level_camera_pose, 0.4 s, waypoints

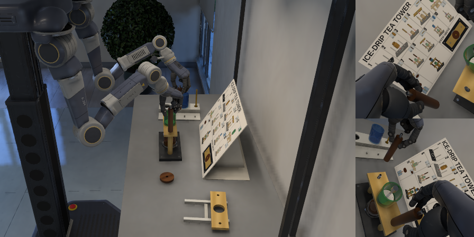R -20 711 1283, 0 100 -1, 73 0 68, 35, tips 15 22 124, 23 72 126, 6 71 125, -10 40 66, -21 39 60. L 22 719 1498, 0 100 1, -90 0 44, 13, tips 15 -33 124, 24 -61 125, 6 -62 125, -10 -41 57, -22 -42 51. Base. Camera 939, 1 50 87, 100 -2 0
R495678571500600499573500568035t500500500i500500500m500500500r500500500l500500500 L505680625500600501410500544013t500500500i500500500m500500500r500500500l500500500 B500500500

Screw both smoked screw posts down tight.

L495672609500600500419500558000t501481493i498510497m500509496r499499500
